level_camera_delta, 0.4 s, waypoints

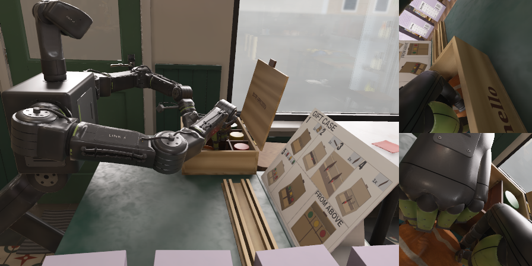R 81 498 1047, 3 100 6, -4 -6 100, 0, tips 14 37 125, 17 51 125, 6 45 63, -10 43 56, -22 42 51. L 3 499 1047, 28 96 0, -18 6 98, 0, tips 14 -39 125, 16 -53 126, 7 -45 63, -11 -43 56, -22 -41 51. Base. Camera 1347, 1 38 92, 100 -4 0

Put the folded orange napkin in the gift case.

R501507503500500500500t503522492i503482492m500500500r500500500l501499501 L500507503500500500500t503479491i505522491m500500500r500500500l501501500
